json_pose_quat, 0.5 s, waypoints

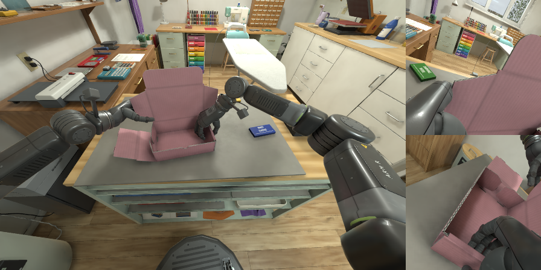R 530 -107 41, 0 -7 -100, -7 100 -7, 25, tips 15 29 123, 21 68 125, 4 69 125, -12 69 122, -28 68 109. L 590 114 130, 15 -85 -50, -99 -15 -3, 37, tips 15 -21 124, 21 -73 125, 4 -73 125, -12 -73 122, -28 -75 109. Base. Head -9 39. Camera 157 -13 468, 66 -12 -74, -16 -99 3
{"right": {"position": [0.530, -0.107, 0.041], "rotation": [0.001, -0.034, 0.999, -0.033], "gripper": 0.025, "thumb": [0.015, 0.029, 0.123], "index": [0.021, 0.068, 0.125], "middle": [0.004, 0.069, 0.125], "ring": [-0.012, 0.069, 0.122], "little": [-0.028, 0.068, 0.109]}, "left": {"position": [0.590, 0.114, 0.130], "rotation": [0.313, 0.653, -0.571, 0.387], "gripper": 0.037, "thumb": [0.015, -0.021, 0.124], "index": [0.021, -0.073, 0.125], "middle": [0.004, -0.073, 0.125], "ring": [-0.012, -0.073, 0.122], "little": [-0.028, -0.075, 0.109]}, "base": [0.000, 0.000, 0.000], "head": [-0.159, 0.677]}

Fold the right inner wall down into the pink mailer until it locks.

{"right": {"position": [0.530, -0.110, 0.042], "rotation": [0.001, -0.034, 0.998, -0.044], "gripper": 0.006, "thumb": [0.017, 0.043, 0.120], "index": [0.021, 0.060, 0.123], "middle": [0.004, 0.063, 0.123], "ring": [-0.012, 0.066, 0.121], "little": [-0.028, 0.066, 0.109]}, "left": {"index": [0.021, -0.072, 0.125]}}
